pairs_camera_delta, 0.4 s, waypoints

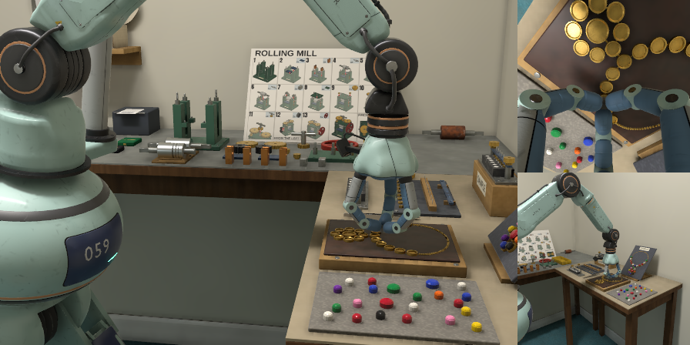R 190 88 942, 1 97 25, 99 -4 12, 6, tips 0 -11 132, 10 5 132, -10 6 132. Camera 367, -1 -97 -25

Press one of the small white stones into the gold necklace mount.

position x=+37 y=-16 z=+78 rotation rx=+0.3 ry=+0.0 rz=-0.2 grip=-6 thumb thumb_x=+0 thumb_y=+2 thumb_z=-1 index index_x=-5 index_y=-2 index_z=-3 middle middle_x=+5 middle_y=-3 middle_z=-3
